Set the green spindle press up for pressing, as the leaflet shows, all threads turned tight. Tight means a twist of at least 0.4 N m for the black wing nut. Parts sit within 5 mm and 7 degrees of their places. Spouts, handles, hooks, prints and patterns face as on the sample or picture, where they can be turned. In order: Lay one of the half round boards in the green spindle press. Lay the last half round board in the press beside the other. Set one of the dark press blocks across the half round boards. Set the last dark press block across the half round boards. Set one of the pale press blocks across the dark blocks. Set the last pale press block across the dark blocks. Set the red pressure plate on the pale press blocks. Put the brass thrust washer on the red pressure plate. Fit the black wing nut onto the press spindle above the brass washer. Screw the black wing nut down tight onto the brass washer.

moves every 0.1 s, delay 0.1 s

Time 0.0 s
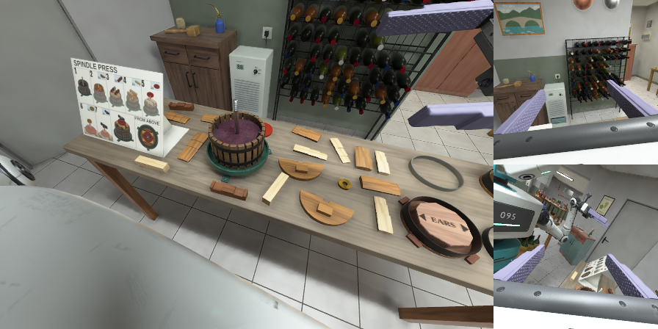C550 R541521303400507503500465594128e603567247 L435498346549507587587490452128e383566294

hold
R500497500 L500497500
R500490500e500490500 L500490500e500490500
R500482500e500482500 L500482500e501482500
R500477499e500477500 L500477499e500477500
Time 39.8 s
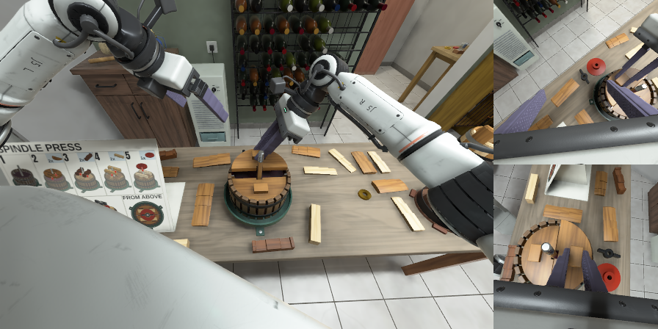C550 R506598340451587498497500600026e570548273 L470566351528584547586500449128e385543306

R500512500
R500511500
R500511500
R500512500
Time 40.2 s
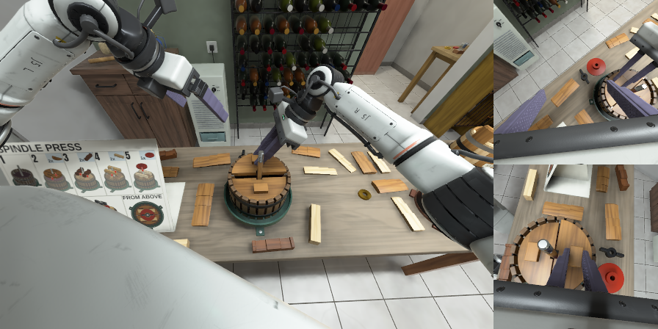C550 R506603340451587498497500600026e570551273 L470566351528584547586500449128e385543306

R500511500
R500508500
R500504499
hold
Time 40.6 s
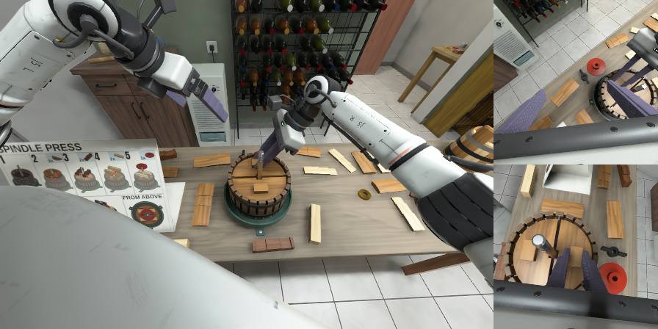C550 R506607340451587498497500600026e570553273 L470566351528584547586500449128e385543306

hold
hold
R500501500500499500515
hold
hold
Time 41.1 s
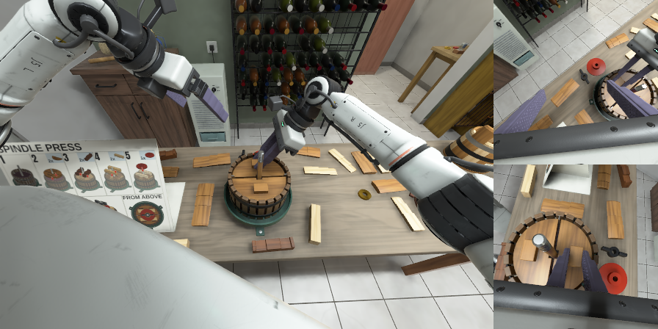C550 R506607340450587498497500600026e570553272 L470566351528584547586500449128e385543306

hold
hold
hold
R502496500
R504488500
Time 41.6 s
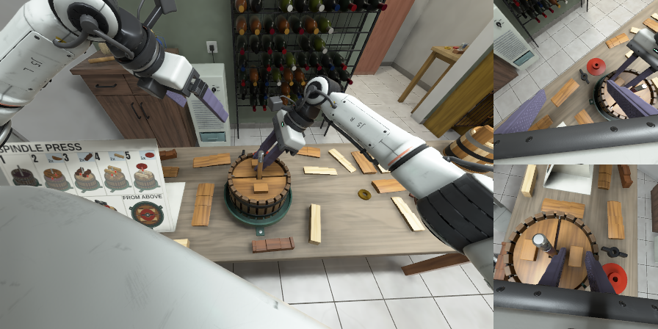C550 R506607340451587498496500600041e570553273 L470566351528584547586500449128e385543306

R509479501
R515472502
R523476497500500499504
R531488487
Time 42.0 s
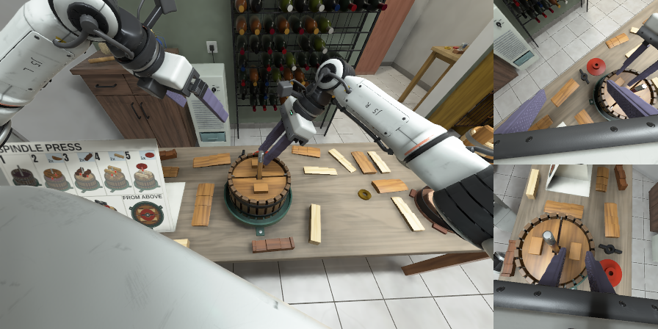C550 R511598340451587498496500600041e573549273 L470566351528584547586500449128e386543306

R533497474500499500500
R529500462500499500500
R524501455499499499500e542514471
R521501453499499499500e537515469
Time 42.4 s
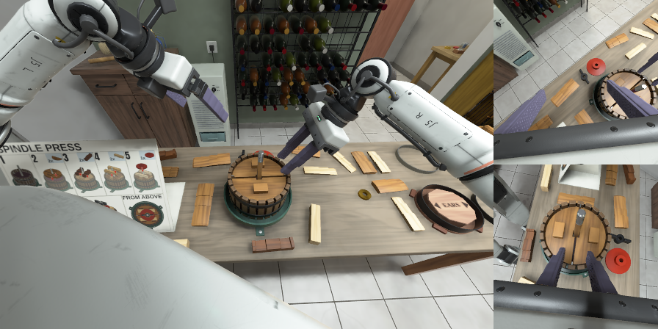C550 R524596327452588499496499600045e589551265 L470566351528584547586500449128e385543306

R518505453e534512468
R514512452499498499500e530513467
R506522454
R496530460499498500500
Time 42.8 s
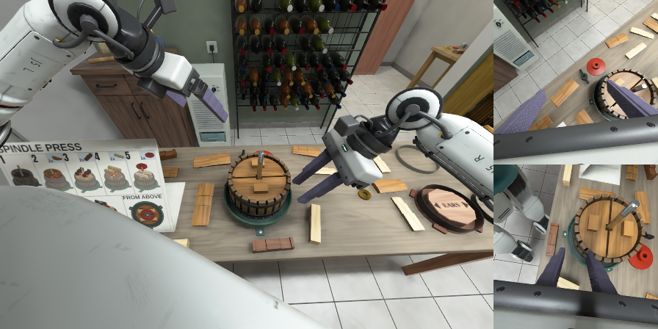C550 R532600306453588498494499600045e605557250 L470566351528584547586500449128e385543306

R489536466499498500500
R485539470
R484539475500499499500
R486538482
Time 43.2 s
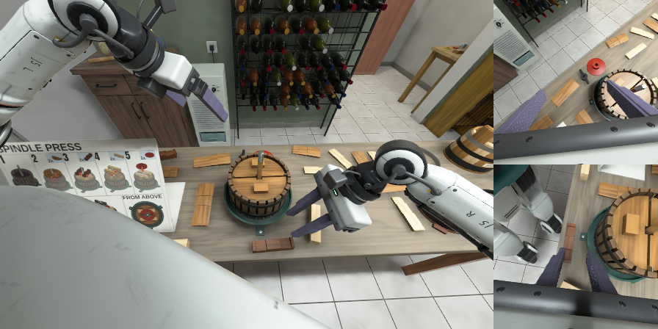C550 R526616292454589497493500600045e609566240 L470565351528584547586500449128e385543306

R489533489
R492525495
R496515499
R498506500
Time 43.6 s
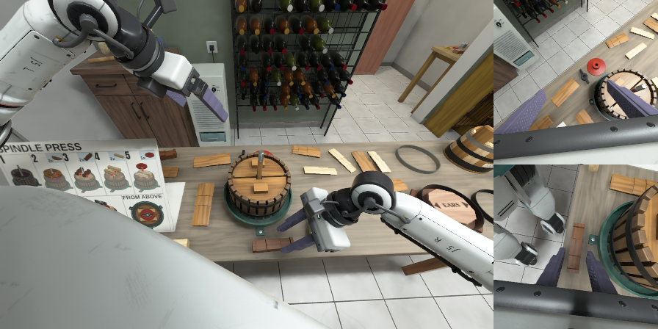C550 R522629287454589496492500600045e607572237 L470565351528584547586500449128e386543306

hold
hold
hold
R499505500
R498510500
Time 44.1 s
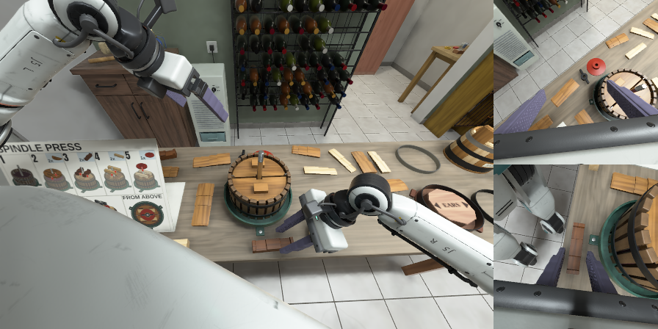C550 R522629288454589497492500600045e606573237 L470565351528584547586500449128e386543306

R497513499
R497514500500499499500
R497512500
R497509500500500500500
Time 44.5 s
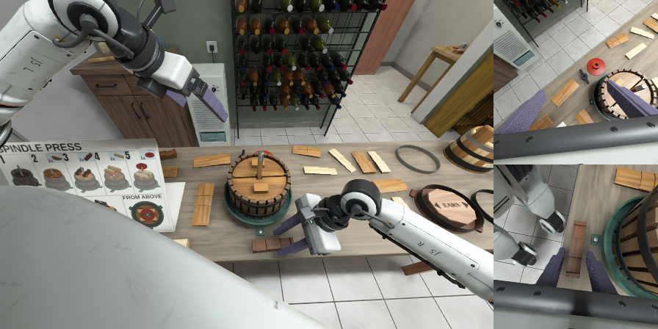C550 R520635287455589496491500600045e605575237 L470565351528584547586500449128e386543306

R499506500
hold
R500500500
R500499500500500500460
R500499500500500500460
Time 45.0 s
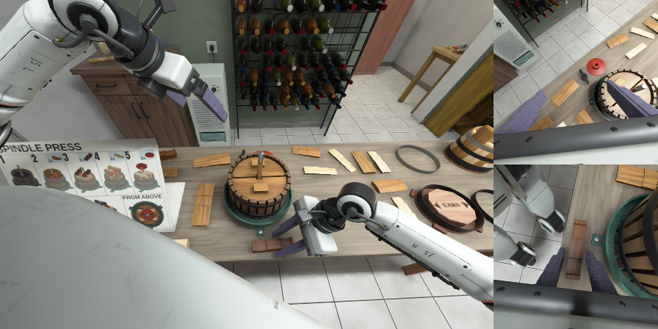C550 R520637287455589496491500600045e604576237 L470565351528584547586500449128e386543306

R500500500500500500460
hold
R500500500500500500470
hold
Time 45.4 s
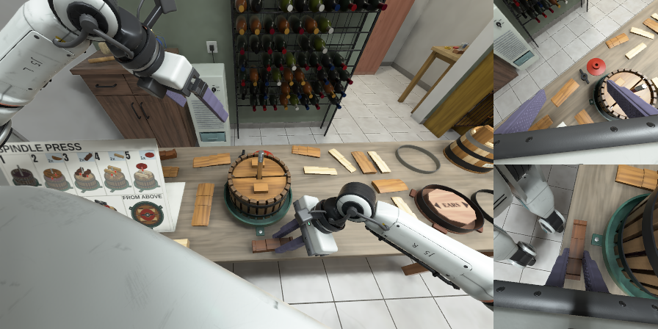C550 R520637287455589496491500600027e604576237 L470566351528584547586500449128e386543306

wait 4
R500491500
R500481500
R501470500499503499500
R503463501499507498500
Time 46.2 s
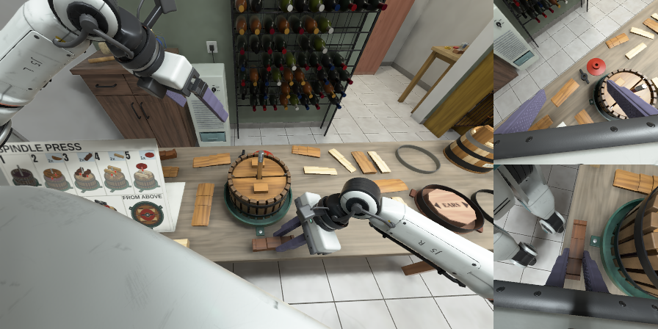C550 R520631287455589496492500600027e605575238 L470565351528584547586500449128e386543306

R505464502498512496500
R507467503498516496500
R507468503498517496500
R508469503498518496500
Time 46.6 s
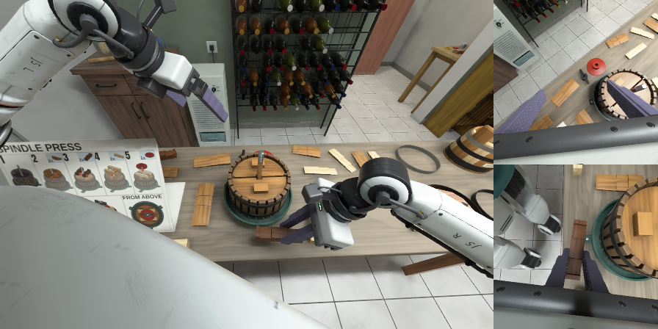C550 R523616288460592503512502599027e607568240 L470566351528584547586500449128e386543306

R507469503499518496500
R507469503499518496500
R507470504499518497500
R507473506499518498500
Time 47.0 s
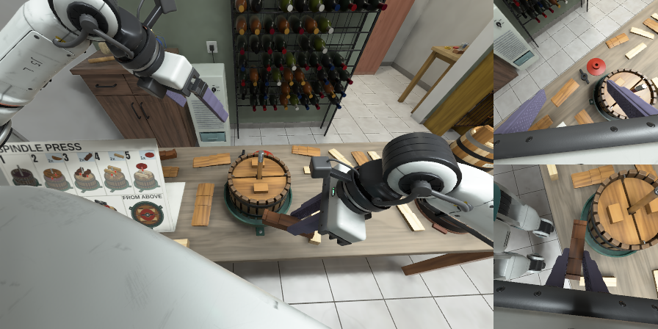C550 R526602290468594511539502592027e609561243 L470566351528584547586500449128e386543306

R507476510500518498500
R506480514501518498500
R506484518501518498500
R506488522501518499500
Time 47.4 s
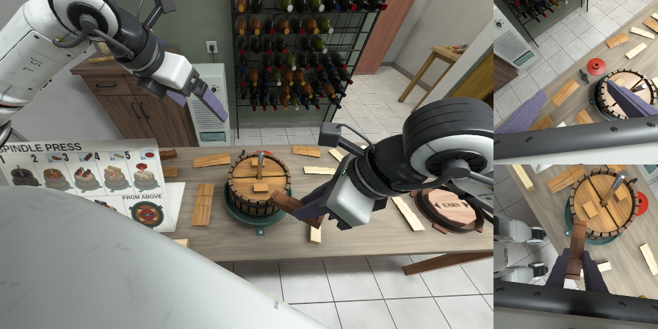C550 R529592295475595520563500578027e608554247 L470566351528584547586500449128e386543306

R505492527502518500500
R504496530502518499500
R502500530503517500500
R500501529503517500500
